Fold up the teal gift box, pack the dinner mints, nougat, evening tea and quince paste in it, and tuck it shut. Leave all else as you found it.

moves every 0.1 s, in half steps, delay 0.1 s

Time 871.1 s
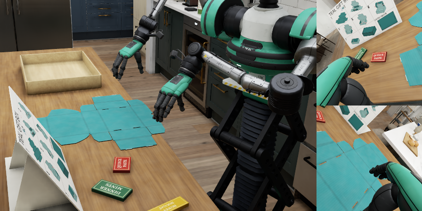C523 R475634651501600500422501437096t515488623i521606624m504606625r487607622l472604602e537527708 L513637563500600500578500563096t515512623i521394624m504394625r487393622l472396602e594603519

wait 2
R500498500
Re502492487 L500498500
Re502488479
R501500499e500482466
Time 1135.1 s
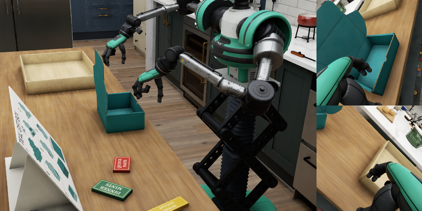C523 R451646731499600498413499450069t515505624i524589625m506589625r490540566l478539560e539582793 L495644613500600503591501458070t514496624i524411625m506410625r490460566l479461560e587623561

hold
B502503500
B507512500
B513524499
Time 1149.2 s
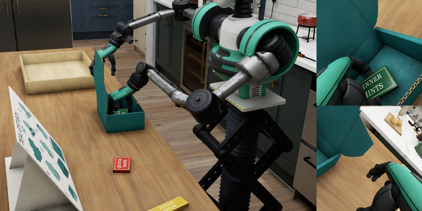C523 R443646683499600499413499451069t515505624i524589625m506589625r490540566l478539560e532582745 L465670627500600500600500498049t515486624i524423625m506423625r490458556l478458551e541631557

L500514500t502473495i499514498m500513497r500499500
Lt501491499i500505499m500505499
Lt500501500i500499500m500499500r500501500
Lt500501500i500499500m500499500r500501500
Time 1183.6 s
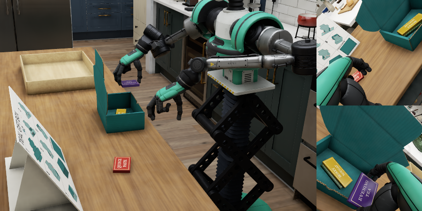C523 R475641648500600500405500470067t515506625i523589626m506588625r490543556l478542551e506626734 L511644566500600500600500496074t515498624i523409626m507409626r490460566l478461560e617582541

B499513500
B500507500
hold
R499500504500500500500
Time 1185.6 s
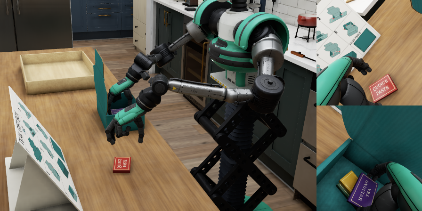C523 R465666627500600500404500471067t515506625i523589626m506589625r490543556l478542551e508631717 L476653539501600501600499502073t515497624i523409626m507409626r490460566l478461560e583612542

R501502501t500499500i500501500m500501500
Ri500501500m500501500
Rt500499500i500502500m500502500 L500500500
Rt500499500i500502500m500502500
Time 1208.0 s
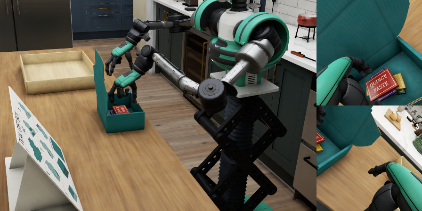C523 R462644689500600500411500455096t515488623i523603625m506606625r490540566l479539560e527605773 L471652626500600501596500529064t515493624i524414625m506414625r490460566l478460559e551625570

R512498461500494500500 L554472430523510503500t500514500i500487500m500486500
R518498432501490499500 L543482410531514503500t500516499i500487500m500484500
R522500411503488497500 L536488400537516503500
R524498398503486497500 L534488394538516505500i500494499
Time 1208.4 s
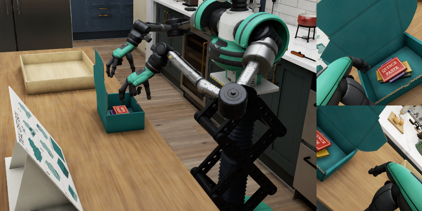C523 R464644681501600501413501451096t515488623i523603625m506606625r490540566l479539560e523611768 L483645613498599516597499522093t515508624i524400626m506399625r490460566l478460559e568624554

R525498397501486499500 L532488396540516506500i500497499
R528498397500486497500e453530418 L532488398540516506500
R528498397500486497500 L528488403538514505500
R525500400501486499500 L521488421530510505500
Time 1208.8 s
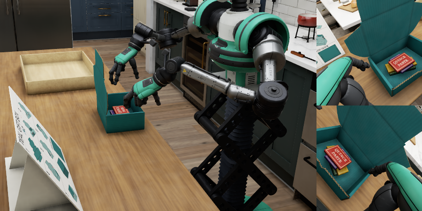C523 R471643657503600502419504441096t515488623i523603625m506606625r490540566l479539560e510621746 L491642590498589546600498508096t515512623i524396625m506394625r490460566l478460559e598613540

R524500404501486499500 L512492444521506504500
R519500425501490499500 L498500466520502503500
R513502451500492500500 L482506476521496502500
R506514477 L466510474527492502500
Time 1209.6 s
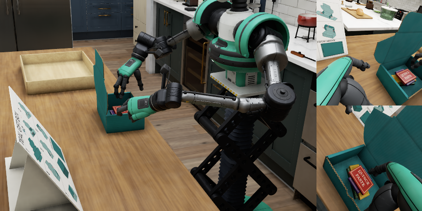C523 R476650636504600504426505433096t515488623i523603625m506606625r490540566l479539560e507626731 L483643574492563577599500511096t515512623i524396625m506394625r490460566l478460559e596620544

R500544503 L435514505523488503500e447528526
R500536503 L445508512514490503500
R501532501 L460506514507492501500
R501524501 L480504508
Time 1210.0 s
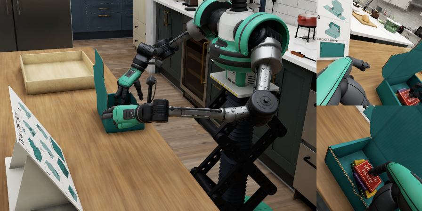C523 R476660636503600503426504433096t515488623i523603625m506606625r490540566l479539560e510630733 L469645574483547586598500519096t515512623i524396625m506394625r490460566l478460559e584628550

R503526503
hold
Ri500503499
Ri501504499m501500502
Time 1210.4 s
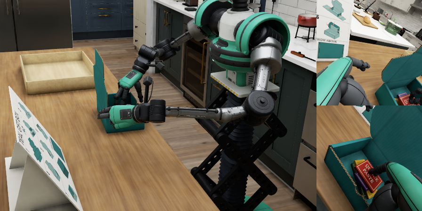C523 R476661636500600501425501433096t515488623i523603625m506606624r490540566l479539560e511630734 L468645575482547586598500521096t515512623i524396625m506394625r490460566l478460559e583628551

hold
hold
Ri499500500m501500503
Ri500499500 L494502497
hold
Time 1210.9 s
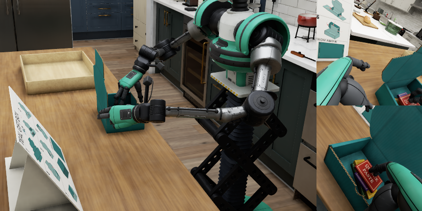C523 R476661636500600501425500433096t515488623i524607624m506606625r490540566l479539560e511630734 L468645575482547586598500521096t515512623i524396625m506394625r490460566l478460559e583628551

hold
hold
L496502499
hold
Rm501501501
hold
hold
hold
hold
hold
hold
hold
Rm500500502
hold
hold
hold
hold
hold
Rm501500501
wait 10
L494502508
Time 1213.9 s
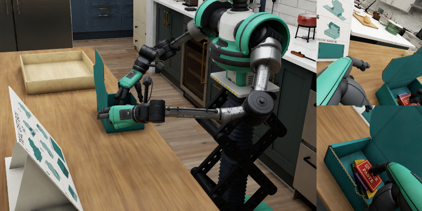C523 R476661636499600501425500433096t515488623i524606624m506607625r490540566l479539560e511630734 L467645575482547586598500521096t515512623i524396625m506394625r490460566l478460559e583628551

L490504521
L486506537
Rm500499502 L487504547
L501504544
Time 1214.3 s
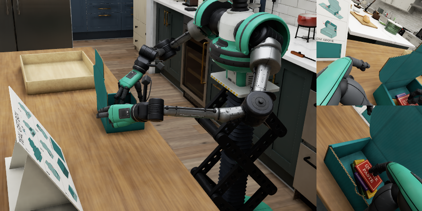C523 R476661636499600501425500433096t515488623i524606624m506607625r490540566l479539560e511630734 L466646581482547586598500521096t515512623i524396625m506394625r490460566l478460559e582629552

L519504537
L538504527
L548502523
L548500526
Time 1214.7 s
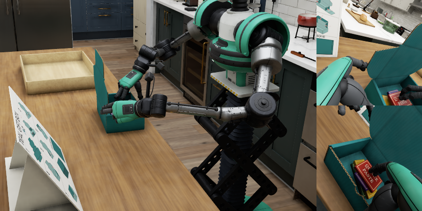C523 R476661636499600500425500433096t515488623i524606624m506607625r490540566l479539560e511630734 L471646588481547586598500521096t515512623i523395625m506394625r490460566l478460559e590629550

L544500530
L531498529
L520498523e517488492
Li502502501
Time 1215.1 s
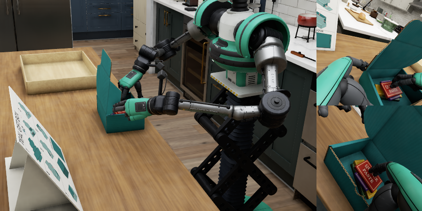C523 R476661636499600500425500433096t515488623i524606624m506607625r490540566l479539560e511630734 L480646594481547586598500521096t515512623i522392624m506394625r490460566l478460559e597626547

Rm501499501 L501500504
hold
Li502503501
Li502504501
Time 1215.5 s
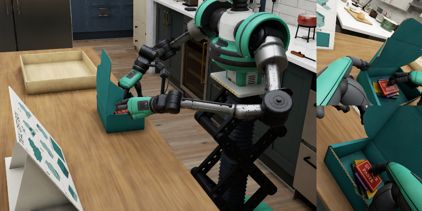C523 R476661636499600501425500433096t515488623i524606624m506607625r490540566l479539560e511630734 L481646595481547586598500521096t515512623i523392623m506394625r490460566l478460559e598626547

Li502505502
R501522501
Li502506502
Rm500498502
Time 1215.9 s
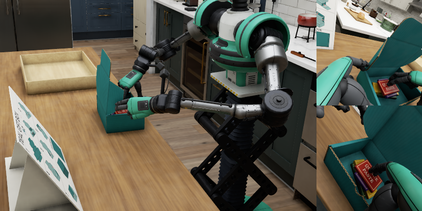C523 R476661636499600501425500433096t515488623i524606624m506607625r490540566l479539560e511630734 L481646595481547586598500521096t515512623i524392624m506394625r490460566l478460559e598626547

Li501506502
hold
hold
Li500505502
Rm501498503
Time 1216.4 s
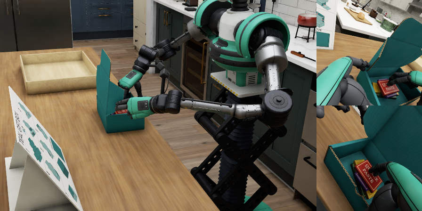C523 R476661636499600501425500433096t515488623i524606624m506607625r490540566l479539560e511630734 L481646595481547586598500521096t515512623i525394624m506394625r490460566l478460559e598626547

hold
hold
Li500503501
hold
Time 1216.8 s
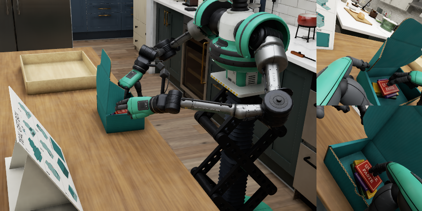C523 R476661636499600500425500433096t515488623i524606624m506606626r490540566l479539560e511630734 L481645595481547586598500521096t515512623i524395625m506394625r490460566l478460559e598626547

hold
Li500502501
Rm500498501
Li500502501
Li500502501
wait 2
Rm501498502 L498502510
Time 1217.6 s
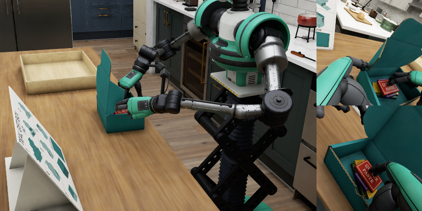C523 R476661636499600501425500433096t515488623i524606624m506607625r490540566l479539560e511630734 L481646595481547586598500521096t515512623i524394624m506394625r490460566l478460559e598626547

L501500521i500502501
L498498535500504500500
L492496547500506500500
L477494548500512500500
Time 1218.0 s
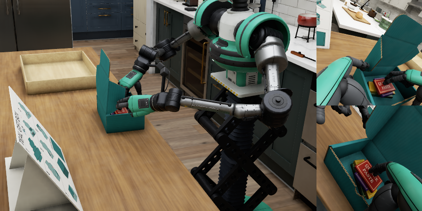C523 R476661636499600501425500433096t515488623i524606624m506607625r490540566l479539560e511630734 L481645601482547586598500520096t515512623i523395625m506394625r490460566l478460559e597626547

L461494541500516500500
L449496528500520500500i502500500
L440496514500522500500
Rm501497502 L439496501500522500500i502497499
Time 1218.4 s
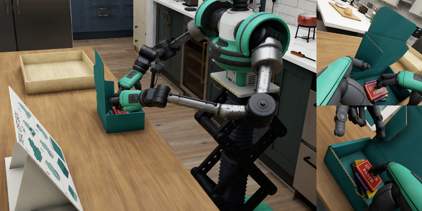C523 R476661636499600501425500433096t515488623i524606624m506607625r490540566l479539560e511630734 L472643608495547588600500505096t515512623i524398626m506395625r490460566l478460559e582631554

L442498492500518500500i500496499
L452498491500512500500m501497499
L465498493499508499500m501495499
Rm501494502 L479500493
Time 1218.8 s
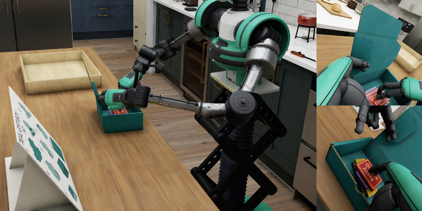C523 R476661636499600501425500434096t515488623i524606624m507612625r490540566l479539560e511630734 L463643607505547588600500495096t515512623i524394624m506397626r490460566l478460559e569630559

Rm500491502 L493502496m501494499
Rm500489503 L510502502500496500500m500494499
Rm500487503 L527502505500494500500m500493499
Rm501486503 L548502509500490500500
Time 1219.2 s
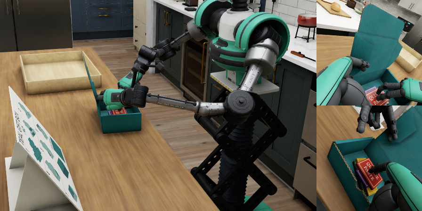C523 R476661636500600501425500433096t515488623i524606624m506613624r490540566l479539560e511630734 L465643608504547588600500495096t515512623i524394624m507394626r490460566l478460559e570630559

Rm501485503 L565500512500486500500m500496499e582498461
Rm500484503 L576498509500484500500e592486457
R504520504m500483503 L576496506500484500500m500500499e588478461
Rm500483504 L561494505501488499500m500503500e570476471
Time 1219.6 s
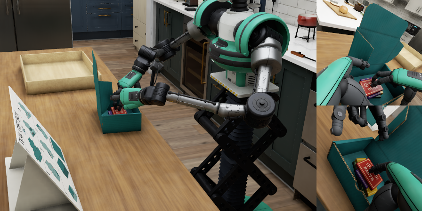C523 R475661636500600501425500433096t515488623i524606624m506611624r490540566l479539560e511630734 L481642610492548588600501508096t515512623i524394624m507390625r490460566l478460559e591628549

Rm500482504 L541496505501492499500m500504501
Rm501481504 L518498502
Rm501480503
Rm500479503
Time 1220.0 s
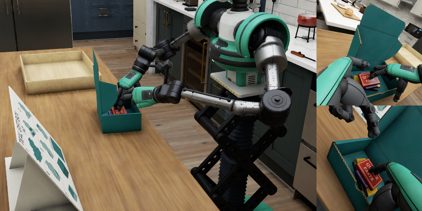C523 R475661636499600500425500433096t515488623i524606624m506611624r490540566l479539560e511630734 L486641610489547588599500512096t515512623i524394624m507394625r490460566l478460559e597625547

Rm500479503
Rm500479503
Rm500478503
Rm500477503
L500500500
Rm500477503
Rm500477503
L499500501
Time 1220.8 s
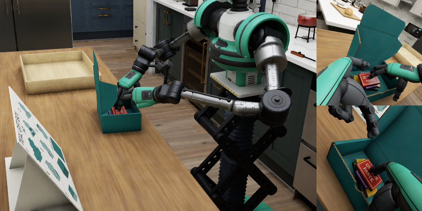C523 R475661636499600500426500433096t515488623i524606624m507606625r490540566l479539560e511630734 L486641610490547588599500512096t515512623i524394624m507394625r490460566l478460559e597625547

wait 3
Rm500482502
Rm499484502
hold
Rm499486503
Rm500487503
hold
Rm500488502
Rm500489502
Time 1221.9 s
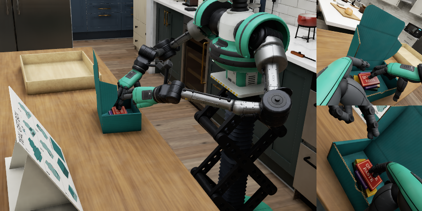C523 R476661636499600500426500433096t515488623i524606624m506603626r490540566l479539560e511630734 L486641610490547588599500512096t515512623i524394624m507394625r490460566l478460559e597625547

hold
Rm500490502
Rm499491502
Rm499492502
hold
Rm500493502
hold
Rm500494502
hold
Rm500494502
Rm500495502
hold
Rm500496502
hold
hold
Rm500497502
hold
hold
Rm500497502
Rm500498502
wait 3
Rm499498501
Rm499499501
hold
Rm500499502
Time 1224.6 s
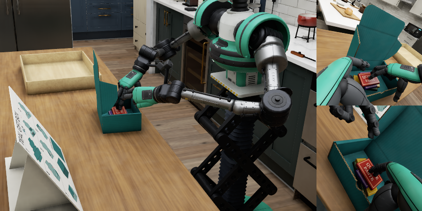C523 R476661636499600500426500433096t515488623i524606624m506606626r490540566l479539560e511630734 L487641610490547588599500512096t515512623i524394624m507394625r490460566l478460559e597625547

hold
hold
hold
hold
hold
hold
Rm500499502
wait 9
Rm500499503
hold
hold
hold
Rm500500501
hold
hold
R500512503
R500494503
R499464501m500499501e480480488
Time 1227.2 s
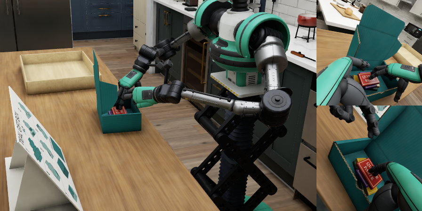C523 R476660636501600502425502433096t515488623i524606624m507608627r490540566l479539560e511630734 L486641610490547588599500512096t515512623i524394624m507394625r490460566l478460559e597626547

R499430501m499498500
R503422520497500494500m500500499
R507436544490500493500
R505458568483502491500m500500499 L503498503494502500500
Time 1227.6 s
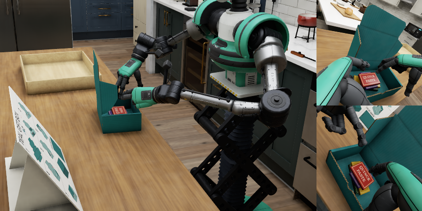C523 R476646641505600500426503433096t515488623i524606624m506606626r490540566l479539560e508625737 L486641610490547588599500512096t515512623i524394624m507394625r490460566l478460559e597625547

R499476585477504488500m500500499 L503498506489504500500
R488488593475508486500 L501498510477508500500
R476494593472512483500 L504496513466512500500
R469498592470514481500 L507496513460514500500
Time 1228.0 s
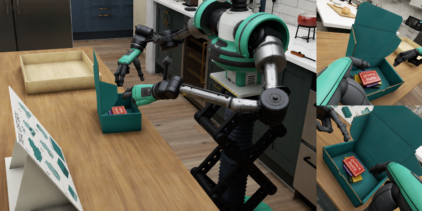C523 R474642659514597481422499437096t515488623i524606624m506606625r490540566l479539560e519620759 L487641612495561579600501506096t515512623i524394624m507394625r490460566l478460559e594623545

R465498590471516478500 L507496513459516498500
R462498587471518478500 L501496516458516500500
R462498584472518480500 L496496518456514501500
R470498572476514484500e535446541 L490498521456512501500
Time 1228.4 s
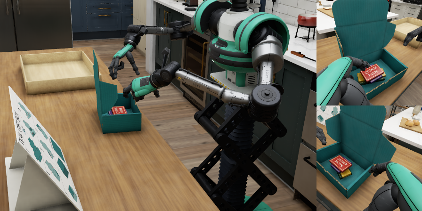C523 R467641677524587458415499448096t515488623i524606624m506606625r490540566l479539560e531610774 L488642614503582557600501494096t515512623i524394624m507394625r490460566l478460559e585620545

R478500552483510489500 L483500522456512501500
R480502528486508491500 L477500522456512501500
R476504512486506491500 L476500524458512502500
R462510507477508488500 L477502525458510502500
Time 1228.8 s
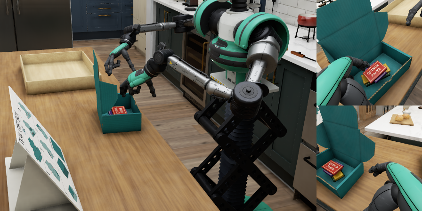C523 R462641684528579446411500454096t515488623i524606624m506606625r490540566l479539560e534606777 L483642618506596527599498486096t515512623i524394624m507394625r490460566l478460559e570620550

R448514507469510486500 L477502525458510502500
R438516505465512484500 L481500521466510502500
R435516499463514483500 L487502515476508501500
R439516484469512486500 L494512508487504501500
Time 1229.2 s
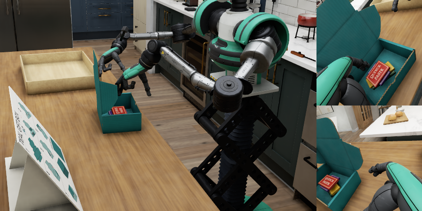C523 R451643684531563428408500460096t515488623i524606624m506606625r490540566l479539560e532617771 L480643621506600503598495480096t515512623i524394624m507394625r490460566l478460559e560618555

R445514464477512491500 L497526503
R455512457484510496500 L501546499499500501500
R468508464492508497500 L501560499e514516500
R485504479 L500560500500500500500e514514500
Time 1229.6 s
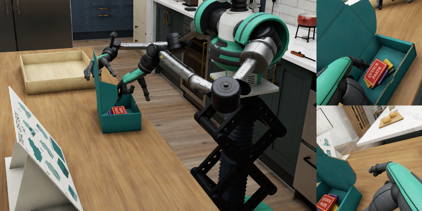C523 R439646676529547417405500467096t515488623i524606624m506606625r490540566l479539560e525628758 L479652622505600499598495480096t515512623i524394624m507394625r490460566l478460559e560620557

R496500493 L501548501
R500500500499502501500 L503538500
L501530499
R500500500500500500500 L500524500
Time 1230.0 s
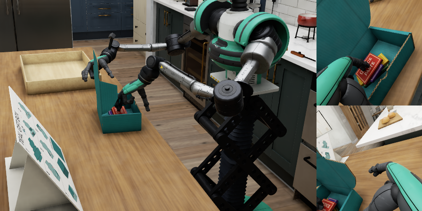C523 R438646675528547416405500469096t515488623i524606624m506606625r490540566l479539560e525628757 L479660622505600499598495479096t515512623i524394624m507394625r490460566l478460559e561622557

L503524500
L501524499m500499501
hold
L501522499
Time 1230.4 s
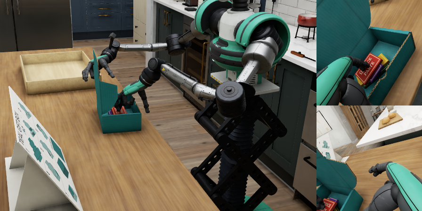C523 R439646675528547416405500469096t515488623i524606624m506606625r490540566l479539560e525628757 L479661622501600499598499479096t515512623i524394624m507394624r490460566l478460559e563623557

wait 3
Lm499498502
R494502500
hold
Lm500498502
hold
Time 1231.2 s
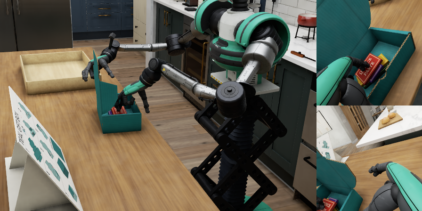C523 R439646675528547416405500469096t515488623i524606624m506606625r490540566l479539560e525628757 L479661622500600499598500479096t515512623i524394624m506394625r490460566l478460559e563623557

hold
hold
hold
Lm500497501
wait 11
Lm501497500
hold
hold
Lm500497501
hold
hold
hold
hold
Lm500498502
hold
hold
hold
hold
hold
R497502489
R502504476
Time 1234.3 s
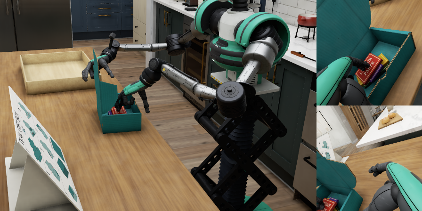C523 R439646675528547416405500469096t515488623i524606624m506606625r490540566l479539560e525628757 L479661622500600499598500479096t515512623i524394624m506393626r490460566l478460559e563623557

R506506460
R510504453
R520504463
R533504476 Lm500498500
